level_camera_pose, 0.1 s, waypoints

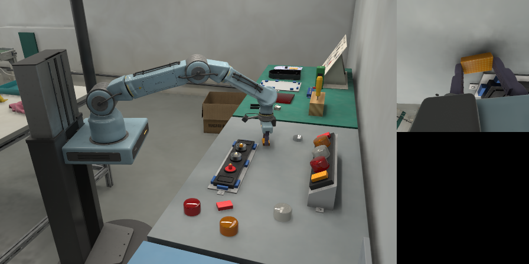R 273 700 1412, 0 100 0, -6 0 -100, 49. Base. Camera 719, -2 42 91, 100 4 0
R568675603500600500494500400049 B500500500

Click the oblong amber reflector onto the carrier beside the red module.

R568671603500600500493500400040
